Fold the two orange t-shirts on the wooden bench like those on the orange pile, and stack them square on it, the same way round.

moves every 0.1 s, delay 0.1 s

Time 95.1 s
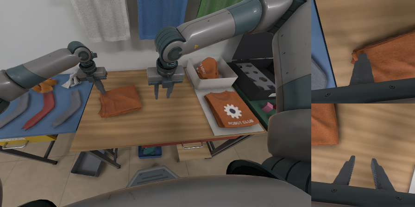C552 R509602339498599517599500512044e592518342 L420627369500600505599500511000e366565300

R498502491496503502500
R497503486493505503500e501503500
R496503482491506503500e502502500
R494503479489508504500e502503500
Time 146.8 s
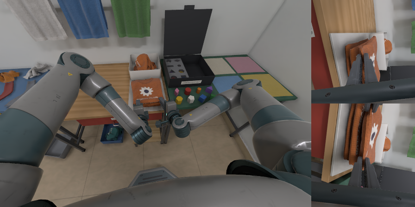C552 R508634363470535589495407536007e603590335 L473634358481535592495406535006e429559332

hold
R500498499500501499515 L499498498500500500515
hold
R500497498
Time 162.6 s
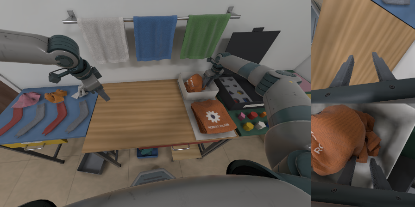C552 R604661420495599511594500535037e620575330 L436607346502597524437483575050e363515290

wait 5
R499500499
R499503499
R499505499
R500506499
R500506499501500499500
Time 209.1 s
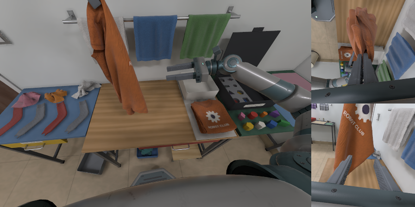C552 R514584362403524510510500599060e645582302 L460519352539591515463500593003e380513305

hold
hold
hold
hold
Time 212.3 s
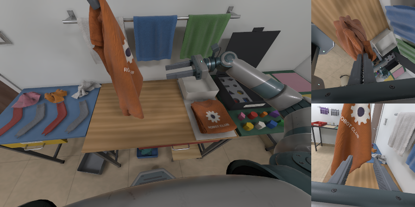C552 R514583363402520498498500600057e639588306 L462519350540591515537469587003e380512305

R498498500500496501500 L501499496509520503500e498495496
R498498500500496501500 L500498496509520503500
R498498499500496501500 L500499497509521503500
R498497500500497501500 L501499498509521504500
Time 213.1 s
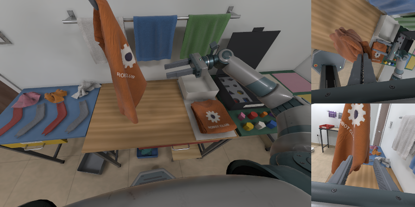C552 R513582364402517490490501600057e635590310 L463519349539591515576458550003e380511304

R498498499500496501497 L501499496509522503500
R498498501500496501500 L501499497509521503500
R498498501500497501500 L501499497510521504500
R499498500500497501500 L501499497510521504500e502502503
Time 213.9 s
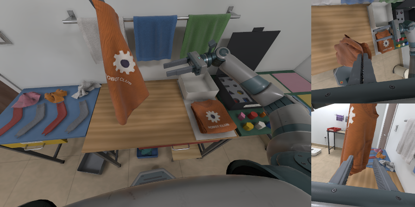C552 R512581364403515481481501598054e631592314 L464519348540591515592460496003e380511304

R498498500500497501500 L500499497509520503500
R499498500500497501500 L501499497509520503500
R499498500500496501500 L501499496509520504500e502499501
R499498499 L501499497509520504500e500494497
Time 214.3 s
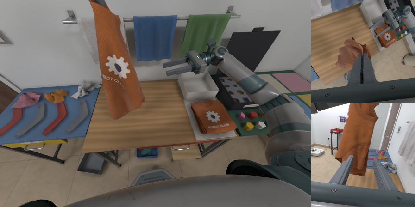C552 R512581365404514477477500597054e628593315 L465519347539591515588467467003e381512305

R498498500500497501497 L501498497508519503500
R498497499500497501500 L501499497508518503500
R498498500500497501500 L501499496508518503500
R499498500500497501500 L500500497508518503500e501504503
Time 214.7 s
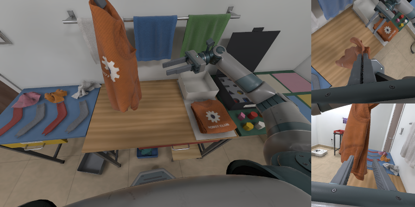C552 R512580365404512474474500596051e626594317 L465519347539591515580475445003e381511305

R499498500500497500500 L500499497507517503500
R499497499500497501500 L501499497507516502500
L501499497507516502500
R499499499500498501500 L501499497507515502500
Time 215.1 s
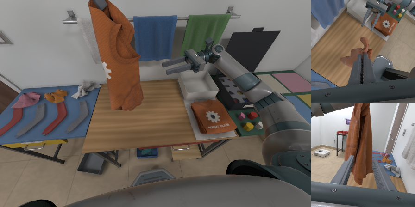C552 R511580365405512471471500596051e624594319 L466520346540591515569481431003e381512306

R498498500500498500500 L501499497506515503500
R498498500500497500500 L501499497506514503500
L500499497505513502500
R499499499500498501500 L499499497505512502500
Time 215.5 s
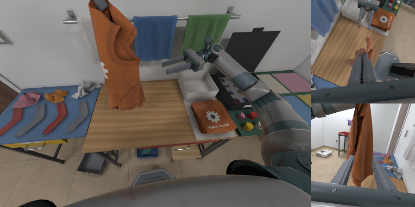C552 R511580366406511468468500595051e622594320 L466519346539591515555489417003e382513307

R499498499500498501500 L499499497505511502500
L500499497505510502500
L500499498504509501500
R499498499500499500500 L500499498
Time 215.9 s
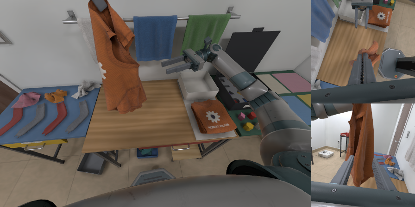C552 R511580366406510466466500594051e621595321 L466519345539591515546495412003e383514308

L500499498501503500500
hold
hold
hold
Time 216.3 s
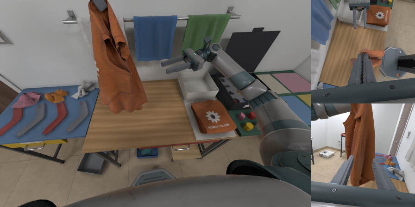C552 R511579366407510466465500594051e621594321 L466519345539591515544495410003e383515308

hold
hold
hold
hold
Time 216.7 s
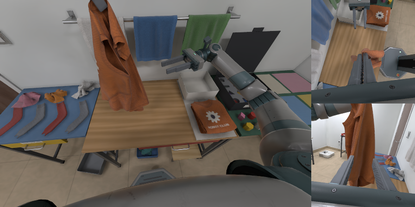C552 R511579366407510466465500594051e621594321 L466519345539591515544495410003e383515308

hold
hold
hold
hold
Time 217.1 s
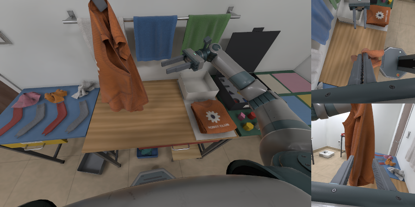C552 R511579366407510466466500594051e621594321 L466519345539591515544495410003e383515308

hold
hold
hold
hold
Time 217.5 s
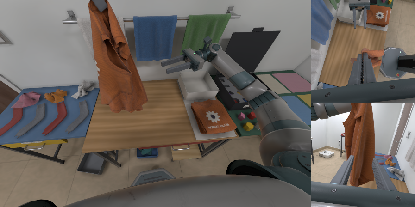C552 R511579366407510466466500594051e621594321 L466519345539591515544495410003e383515308

hold
hold
hold
hold
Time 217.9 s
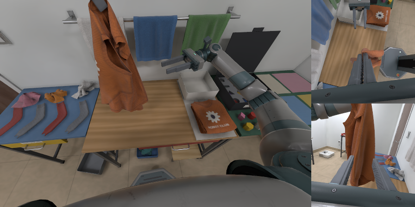C552 R511579366407510466466500594051e621594321 L466519345539591515544495410003e383515308

hold
hold
hold
hold
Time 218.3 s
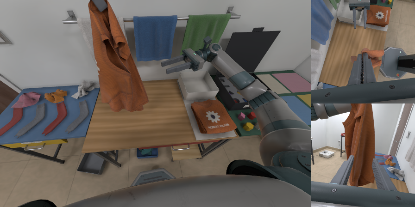C552 R511579366407510466466500594051e621594321 L466519345539591515544495410003e383515308

hold
hold
hold
hold
hold
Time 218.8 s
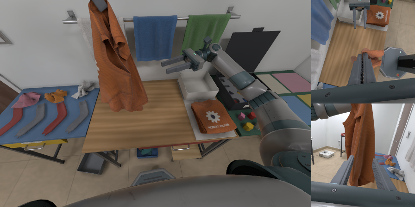C552 R511579366407510466466500594051e621594321 L466519345539591515544495410003e383515308

hold
hold
hold
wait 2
R501500494500502500500
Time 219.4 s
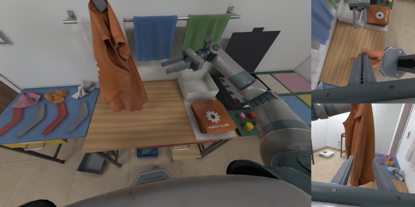C552 R511579366407510466466500594051e621594321 L466519345539591515544495410003e383515308

R501501488500503501497
R502501482500505501500
R502501478500506501500
R501501475500507501500e523500478
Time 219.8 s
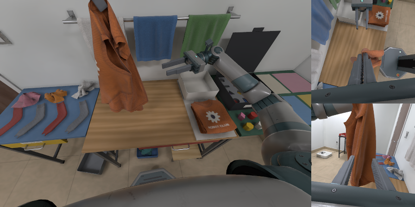C552 R512580361405509471470500596048e626596316 L466519345540591515544495410003e383515308

R500503473500507501500
R499502472500507501500
R498503471500508501497
R497503470500509502500
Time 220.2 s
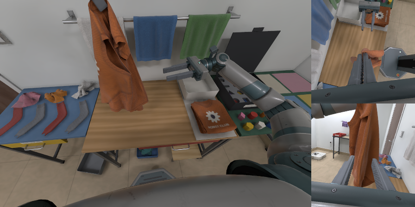C552 R511581352403509479479500598045e635595307 L466519345540591515544495410003e383515308

R496503468500509502500
R492504465500510502500
R487504463500510502500e519494475
R481504462500511502500
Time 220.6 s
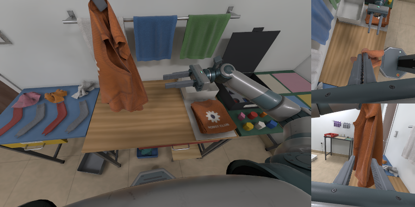C552 R508583340400506493493500600045e643594297 L466519345539591515544495410003e383515308

R476504464500511502497
R473503471500510502500
R471502479500509502500
R473500487500507501500
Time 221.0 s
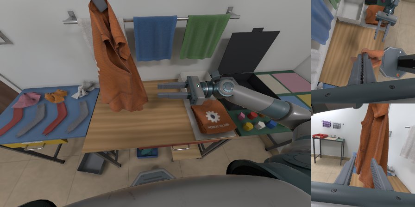C552 R500585331400504504504500600042e645591295 L466520346539591515544495410003e383515309

R475500493500505500500
R478499493500502500500e490478530
R480499493e487501520 Le499498498
R483499494500501500500e484525508
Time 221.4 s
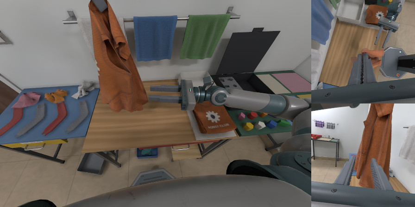C552 R492584329400503508508500600042e643584304 L466519346539591515544495410003e383515308

R485499497500502500500e482537501
R484499499500503500500e478539501
R482499499500503500500e476539502
R483499499500503500500
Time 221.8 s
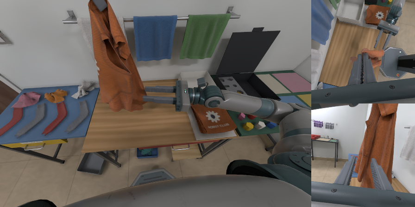C552 R487584328401503510510500599042e636597305 L466519345539591515544495410003e382514308

R489499499
R495499499
hold
hold
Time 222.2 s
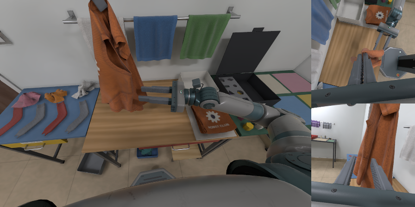C552 R485584329401503512512500599042e632603304 L466519345540591515544495410003e383514308

hold
hold
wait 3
R494500500
R488500501
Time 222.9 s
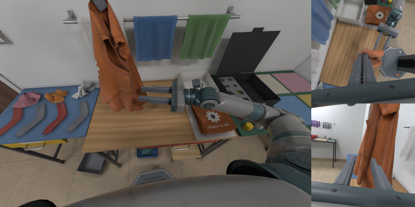C552 R484584329401503512512500599042e632603305 L466519345539591515544495410003e382514308

R481500503
R477500504
R476500504
R476500504
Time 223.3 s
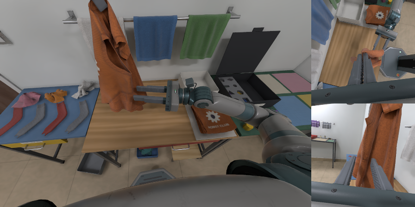C552 R477585330401503512512500599042e623610308 L466519345539591515544495410003e383514307

R479500503
R482500503
R488499501
hold
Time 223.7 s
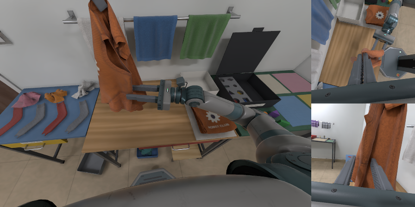C552 R471585332401503512512500599042e616614311 L466519345539591515544495410003e383514307

hold
R500499499500500500484
hold
hold
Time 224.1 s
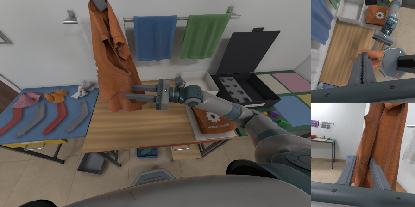C552 R471585332401503512512500599026e615614312 L466519345539591515544495410003e383514307

hold
R500499498500500500490
R500499498500500500490
R500499498500500500497
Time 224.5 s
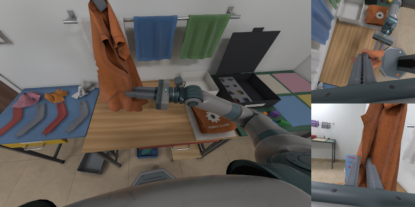C552 R471585332401503512512500599016e615614312 L466519345540591515544495410003e383514307

hold
hold
hold
R500499499500500500494
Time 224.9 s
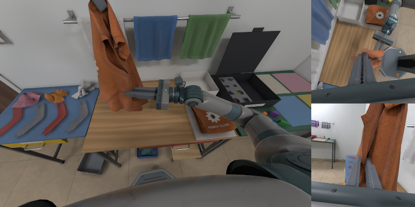C552 R471585332401503512512500599013e615614312 L466519345540591515544495410003e383514307

R500499499500500500494
R500499499500500500495
hold
hold
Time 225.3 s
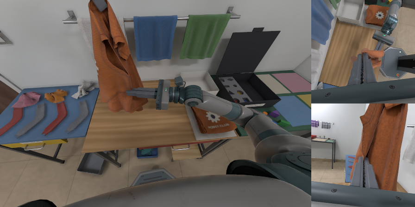C552 R471585332401503512512500599002e615614312 L466519345540591515544495410003e383514307

hold
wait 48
R500499499500500499500 L500499499
R504498500500501497500 L500498501501498500500
R509496502499502495500 L501497503501496499500
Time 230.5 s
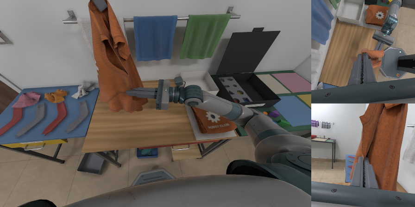C552 R471585332401504512512500599002e615614312 L466519346539591515545495411003e383514307

R513494504499502492500 L501496505501494499500
R515492504498502491500 L502496506500493499500
R516492505498502490500 L502496508500492498500
R517491505498503489500 L503496509500492498500
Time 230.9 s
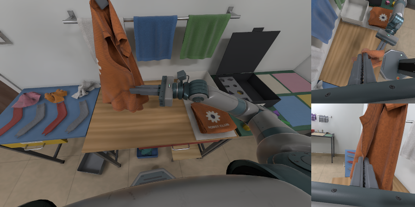C552 R477583334402516515515501599002e619607315 L467518349539590519553495415003e383513307

R518490505498503488500 L504496510501491498500
R518489505498503487500 L505496510501490498500
R520489505498503486500 L506496511501489498500
R521488505497504486500 L506497512501489497500
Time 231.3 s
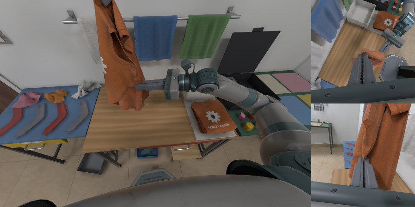C552 R482580336406529518519501598002e622595320 L469517352539589523561494421003e384512308

R521488505497504485500 L507497514501489497500
R521487505497504484500 L507498514501488497500
R521486504497504484500 L508498515500487498500
R522485504497505483500 L508498515500487498500
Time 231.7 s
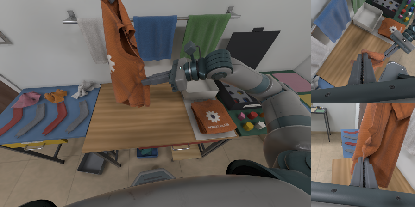C552 R490576338414546520523501597002e624581325 L471517358538588529571492430003e386511308

R523485503496506484500 L510498517501487497500
R523484502496508485500 L511499518501487497500
R523482501496510486500 L512500520501486497500
R522481500496512486500 L513501520501486497500e513495505
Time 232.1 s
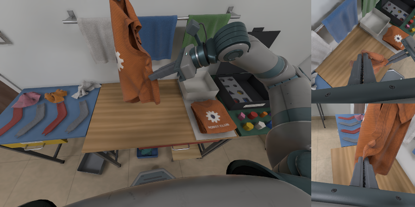C552 R498570339426562525532500595002e623566330 L475517364536587535581490442003e390509310

R522479499496513487500 L515503522501486497500
R522478497495513487500 L516504523501486497500
R522477496495513487500 L518505524501485497500
R522477495495514487500 L520506524501485497500
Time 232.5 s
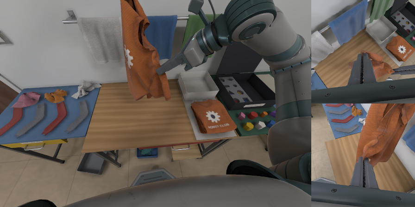C552 R506563339440574531546499589002e619551334 L481518373532585541589487457003e396508313

R521478495495514487500 L520507525501485497500
R521479494495514486500 L521508524501486496500
R520480495495514486500 L522508523501486496500
R520481494496514487500 L522509521501486497500
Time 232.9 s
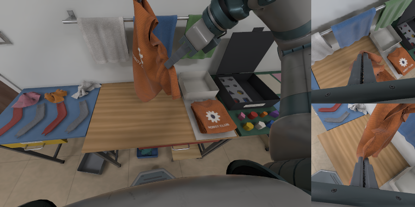C552 R513556338459584535560496580002e613535336 L488522381528584547595484473003e404507316

R519484495496514488500e488461498 L523508519501486497500
R519486496496514489500e493458492 L523509517501487498500
R518488497495515490500e498457488 L523509516501489498500
R517489497495516491500e499459486 L523511515501491498500
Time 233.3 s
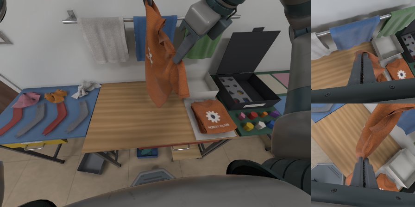C552 R521551337479591536573490568002e611521334 L497526389522583551598481489003e413507319

R516490497496517492500e499462485 L523512514501492498500
R515491498496517493500e499465485 L522513514501492498500
R515491498497517493500e498467485 L522513513501492498500
R514491498496516493500e498468485 L523514512501492498500
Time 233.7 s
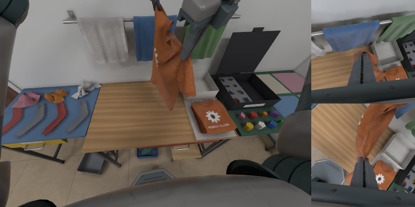C552 R526548337492594534583487554002e610508329 L504530394519582553598479497003e422508322

R513492497497515493500e497470485 L523515511501492498500
R512492497497514494500e496471484 L522515510501493498500
R512494497497514494500e496473484 L521515509501493498500
R511494498497514494500e496474484 L520514508501494498500
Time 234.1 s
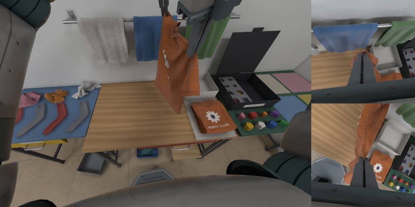C552 R531546336505595531590482539002e609497323 L513535398516582555597477505003e431510324

R510495498497513494500e495476485 L519513508501494499500
R508495498497512495500e494477486 L519513507500494499500
R508496498498511495500e495481488 L517512506500494499500
R507497498498510496500e495484490 L517512505500495499500
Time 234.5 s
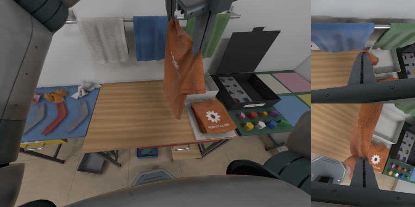C552 R534545336516595525594478526002e607488317 L519540401513582556596476512003e439512325

R507498498498509496500e495487492 L515511504501496499500
R505498498498507497500e495489494 L512509503501496499500
R503498499499505498500e496493497 L508505501
L503502500
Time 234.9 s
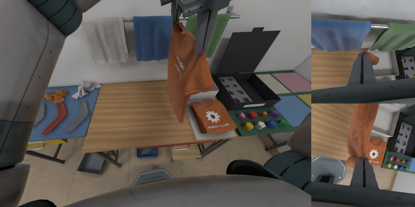C552 R536545336521595521595475518002e606484315 L524544403511581557595475517003e444513326

hold
R499499498
hold
hold
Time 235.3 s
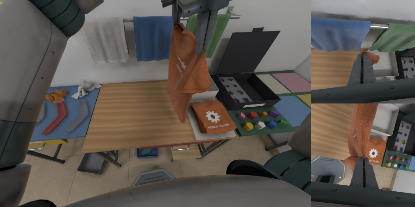C552 R537545336522595521595474517002e606484314 L525545403511581557595475517003e445514326

hold
hold
hold
hold
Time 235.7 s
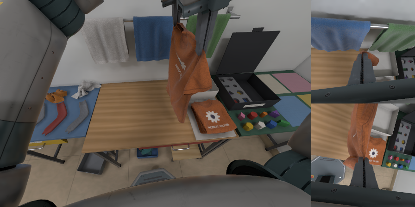C552 R537545336522595521595474518002e606484314 L525545403511581557595475517003e445514326

hold
hold
hold
hold
hold
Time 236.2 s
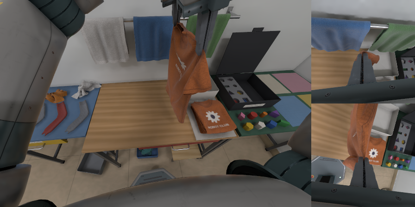C552 R537545336522595521595474518002e606484314 L525545403511581557595475517003e445514326

hold
hold
hold
hold
